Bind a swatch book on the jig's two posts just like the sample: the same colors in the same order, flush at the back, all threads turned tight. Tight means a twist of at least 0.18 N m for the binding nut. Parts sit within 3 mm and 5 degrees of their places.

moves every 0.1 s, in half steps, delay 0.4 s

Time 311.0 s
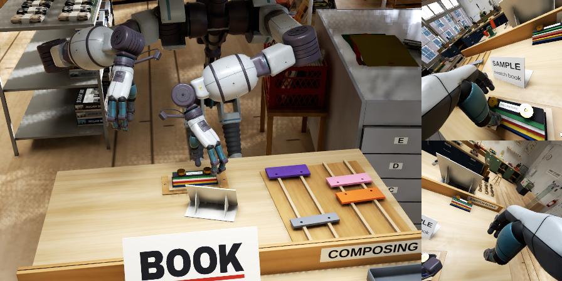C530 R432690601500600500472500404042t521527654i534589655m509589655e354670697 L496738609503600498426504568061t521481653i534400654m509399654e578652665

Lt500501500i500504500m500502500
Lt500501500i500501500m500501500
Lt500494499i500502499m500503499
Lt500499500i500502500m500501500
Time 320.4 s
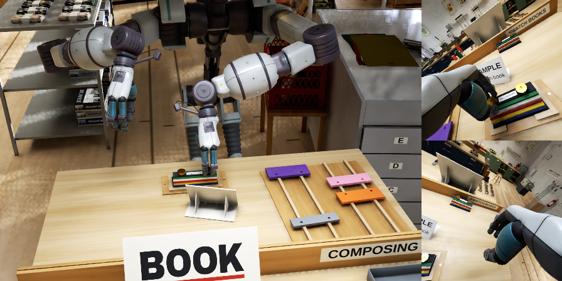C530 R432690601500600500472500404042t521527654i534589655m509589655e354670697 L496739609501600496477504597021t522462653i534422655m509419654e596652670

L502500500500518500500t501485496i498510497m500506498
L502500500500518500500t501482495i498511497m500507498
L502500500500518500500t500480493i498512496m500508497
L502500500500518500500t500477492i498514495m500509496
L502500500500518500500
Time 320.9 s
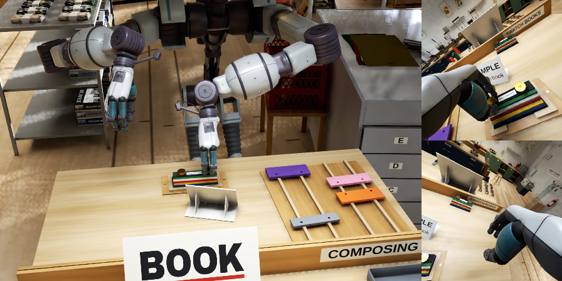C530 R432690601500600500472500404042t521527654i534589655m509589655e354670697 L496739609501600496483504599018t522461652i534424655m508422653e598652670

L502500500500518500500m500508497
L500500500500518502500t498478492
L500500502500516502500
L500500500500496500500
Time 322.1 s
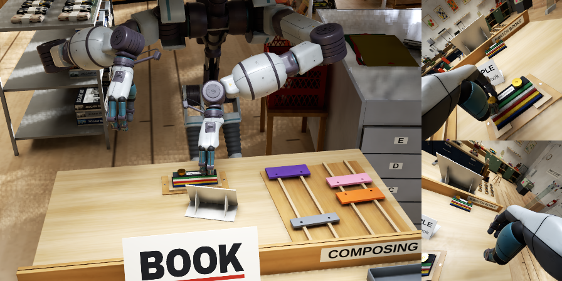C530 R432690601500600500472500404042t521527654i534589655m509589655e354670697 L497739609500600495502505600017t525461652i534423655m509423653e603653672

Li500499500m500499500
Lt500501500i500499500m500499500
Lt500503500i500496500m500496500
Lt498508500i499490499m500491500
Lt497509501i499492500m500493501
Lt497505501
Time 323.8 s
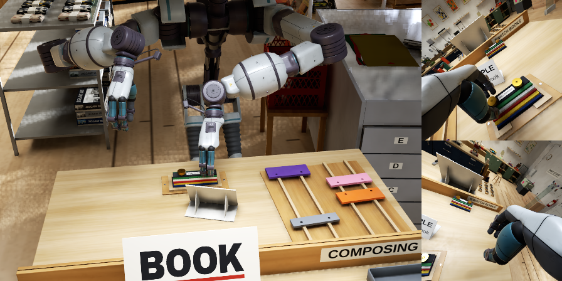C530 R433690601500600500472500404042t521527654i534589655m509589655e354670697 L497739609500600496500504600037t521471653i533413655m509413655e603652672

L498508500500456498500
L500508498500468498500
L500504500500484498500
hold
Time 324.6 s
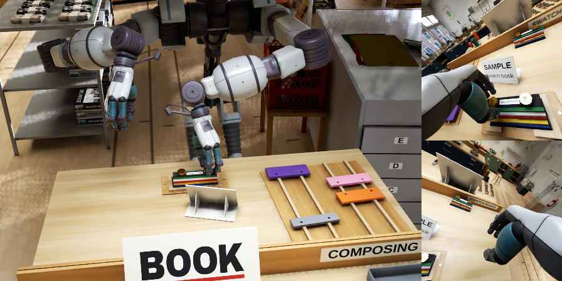C530 R432690601500600500472500404042t521527654i534589655m509589655e354670697 L496738609502600496449505586037t521471653i533413655m509413655e588655667

L498504498t500496500i500504500m500504500
L498508498t500494500i500506500m500505500e496498499
Li500506500m500505500
Lt500495500i500506500m500505500
Lt500495500i500506500m500505500
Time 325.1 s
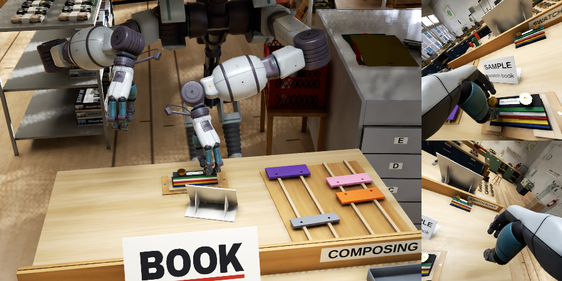C530 R432690601500600500472500404042t521527654i534589655m509589655e354669697 L496738609503600496449505586037t521471653i533413655m509413655e588655667

Lt500495500i500506500m500505500
Lt500495500i500506500m500500499
Lt500495499i500503499m500503499
Lt501486495i499507497m500507497
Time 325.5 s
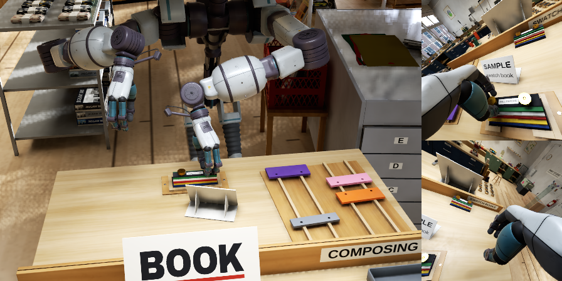C530 R432690601500600500472500404042t521527654i534589655m509589655e354670697 L496739609503600496449505586023t522464653i534421655m509419655e587655667

Lt502478492i498511495m499512495
Li498511496
L500500500500504500500t502478493i498511497m499512496
L500498500500510500500
L502498502500514500500t503478492i498512496
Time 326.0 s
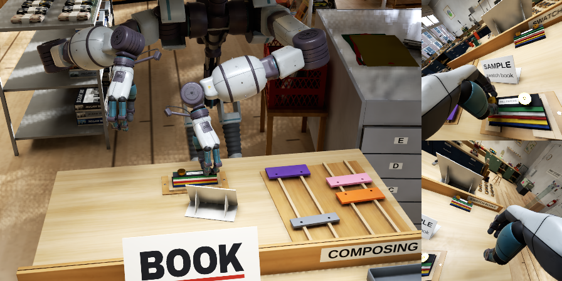C530 R432690601500600500472500404042t521527654i534589655m509589655e354670697 L496739609503600496449505586018t522461653i534424655m509421655e587655667

L502500502500516500500t503477492
L500500500500518500500t502476492
L500500500500518500500m500512495
L500500500500518502500i497513495
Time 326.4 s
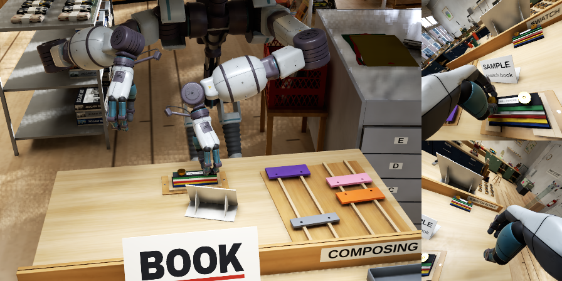C530 R432690601500600500472500404042t521527654i534589655m509589655e354670697 L496739609503600496451505587016t522460653i534425655m508422654e588655667

L500500500500518502500
L500500500500518500500
L500500500500518500500t499476491
L500500500500514500500
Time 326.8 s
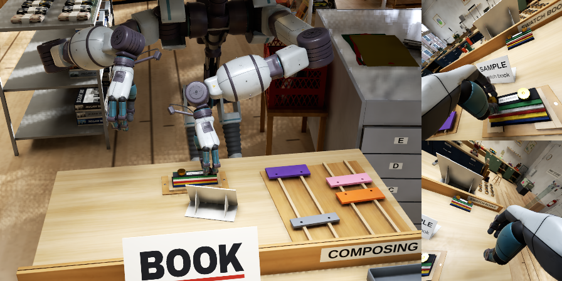C530 R433690601500600500472500404042t521527654i534589655m509589655e354670697 L496739609502600496462505592015t524460653i534425655m508423654e591655668

L500500500500510500500
L500500500500508500500
L500500500500508500500
L500500500500506500500
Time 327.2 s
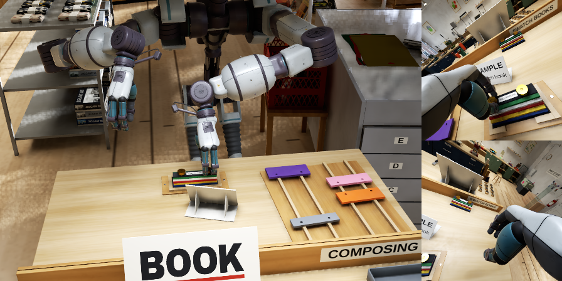C530 R433690601500600500472500404042t521527654i534589655m509589655e354670697 L496739609502600496474505596015t524460653i534425655m508423654e595654669

L500500500500506500500t498476492m500511496
L500500500500508502500
L502500502500514502500
L502500502500514500500
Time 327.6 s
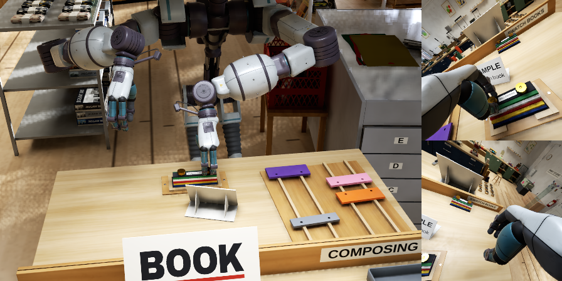C530 R432690601500600500472500404042t521527654i534589655m509589655e354670697 L496739609502600495480505598015t524460653i534425655m508423654e597654670

L500500500500512500500t496476491
L500500500500508500500
L500500500500508500500
L500500500500508500500
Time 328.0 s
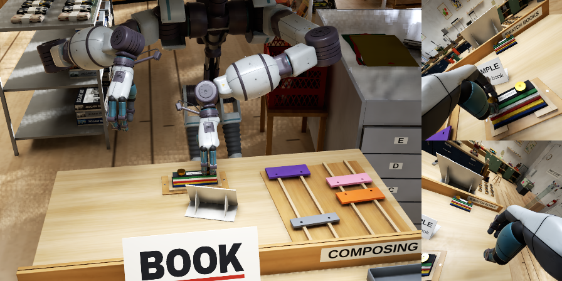C530 R432690601500600500472500404042t521527654i534589655m509589655e354670697 L496739609501600495485505599015t524460653i534425655m508424654e599654671

L500500500500508500500
L500500500500506500500t494477491
L500500500500500500500
hold
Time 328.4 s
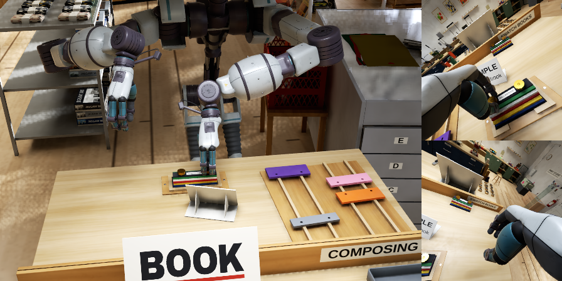C530 R432690601500600500472500404042t521527654i534589655m509589655e354670697 L497739609501600495491505599015t525459653i534424655m508424654e600654671

hold
hold
Lt493476491m501510495
hold
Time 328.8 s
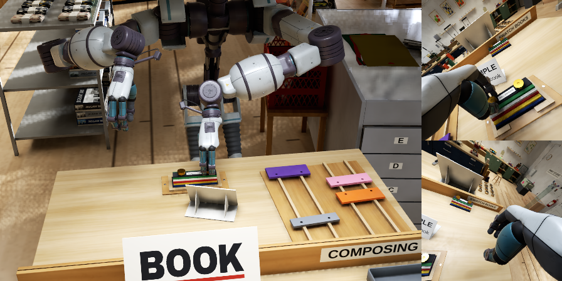C530 R432690601500600500472500404042t521527654i534589655m509589655e354670697 L497739609501600495493505600015t525460653i534424655m508424654e601654671

L500500500500504500500
L500500500500506500500
L500500500500508500500
L500500500500508500500
Lt492476491m500510496
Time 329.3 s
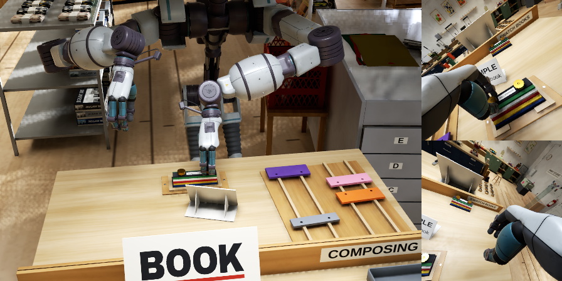C530 R432690601500600500472500404042t521527654i534589655m509589655e354670697 L497739609501600495493505600016t524460653i534424655m509423654e601654671

hold
hold
hold
hold
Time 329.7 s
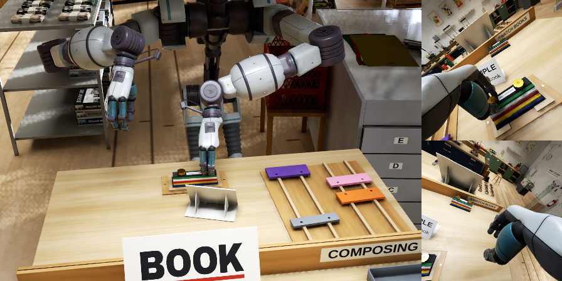C530 R432690601500600500472500404042t521527654i534589655m509589655e354670697 L497739609501600495496505600016t524460653i534424655m509423654e602654672

Lt496488496i499507498m500505498
Lt501500500i500501500m500501500
Lt500501500i500499500m500499500
hold
Lt499500500i500499500m500499500
Lt499501500i500499500m500499500
Lt499504500i500495500m500495500
Lt498509499i499491499m500491499
Lt498508500m500491500
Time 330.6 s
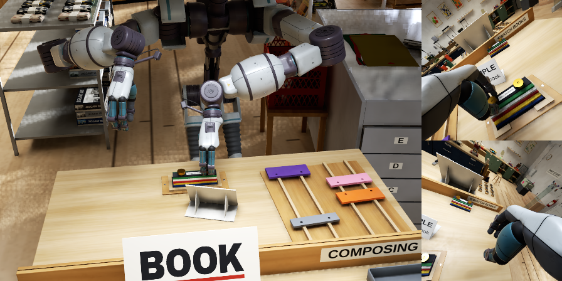C530 R432690601500600500472500404042t521527654i534589655m509589655e354670697 L497739609501600495497505600020t524462653i534422655m509421654e602654672

Lt498505500m500496500
Li500499500
Lm500501500
hold
hold
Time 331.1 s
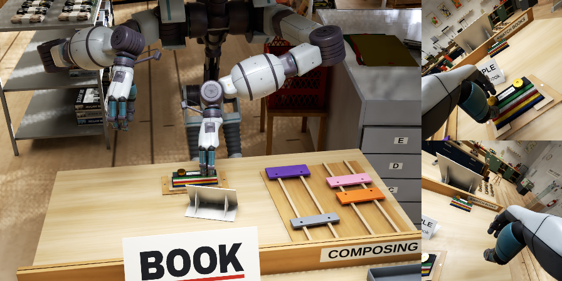C530 R432690601500600500472500404042t521527654i534589655m509589655e354670697 L497739609501600495497505600035t523470653i533414654m509413654e602654672

L500492500t500502500i500497500m500498500
L500480500
L501458504e507472505
L506440511e512460508
L516422530e530450517
L528418552e541448525
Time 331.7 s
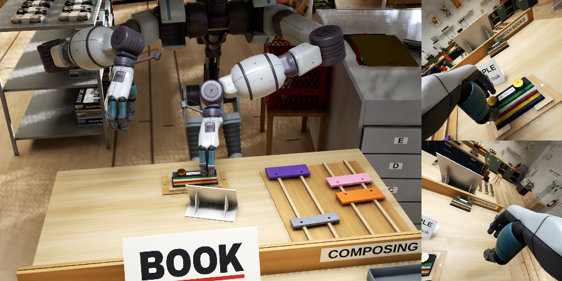C530 R432690601500600500472500404042t521527654i534589655m509589655e354670697 L497738609501600495497505600040t521472653i533412654m509412654e602654672

L537418568e553446533
L543426577e558448538
L543440577e556456538
L539448570
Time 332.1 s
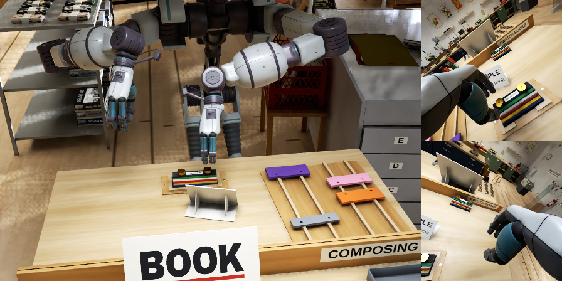C530 R432690601500600500472500404042t521527654i534589655m509589655e354670697 L498725613500600495497505600042t521473653i533410654m509411654e605647674

L528464552
L518478533
L509490515
hold
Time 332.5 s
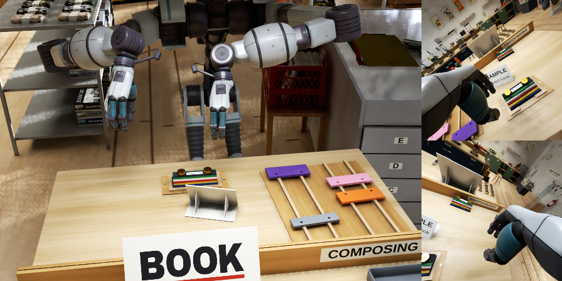C530 R433690601500600500472500404042t521527654i534589655m509589655e354670697 L507711628500600494497506600042t521473653i533410654m509411654e616637681

hold
hold
hold
hold
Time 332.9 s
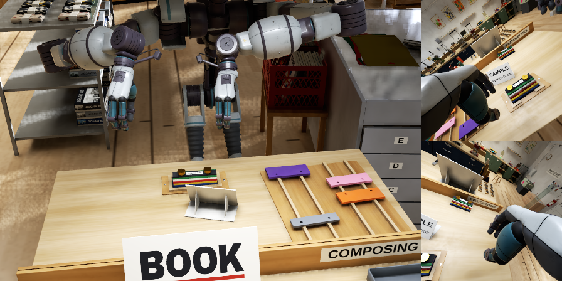C530 R432690601500600500472500404042t521527654i534589655m509589655e354670697 L510707634500600495497505600042t521473653i533410654m509411654e622634685

hold
hold
hold
hold
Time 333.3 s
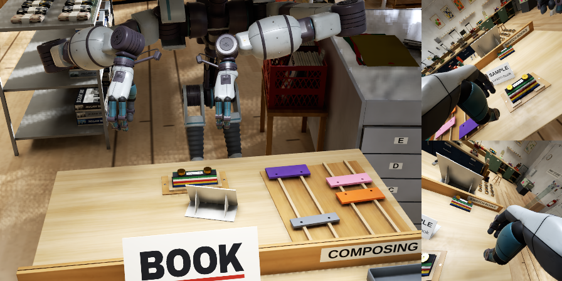C530 R432690601500600500472500404042t521527654i534589655m509589655e354670697 L510707634501600495497505600042t521473653i533410654m509411654e621634685

hold
hold
hold
hold
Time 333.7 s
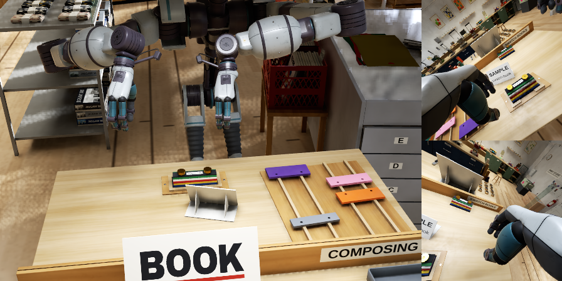C530 R432690601500600500472500404042t521527654i534589655m509589655e354670697 L510707634501600495497505600042t521473653i533410654m509411654e621634685

done
